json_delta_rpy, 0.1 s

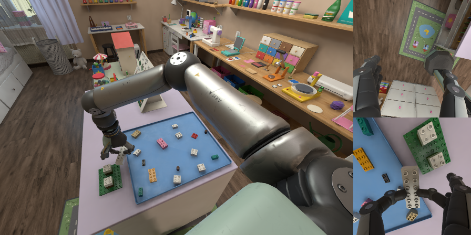R 572 -20 92, 0 0 -100, 54 84 0, 17, tips 0 -19 129, 23 79 145, 0 16 131, -23 81 144. L 421 557 331, 0 0 -100, 0 -100 0, 126, tips 0 76 145, 23 -74 147, 0 -74 147, -23 -74 147. Base. Head -32 43. Camera 125 -41 673, 62 -38 -69, -52 -85 0

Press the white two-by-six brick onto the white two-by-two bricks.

{"right": {"position": {"x": -9.1, "y": 20.7, "z": 0.8}, "rotation": {"roll": 0.1, "pitch": -0.2, "yaw": 6.4}, "grip": 0.02, "ring": {"ring_x": 0.0, "ring_y": -1.9, "ring_z": 0.7}}}
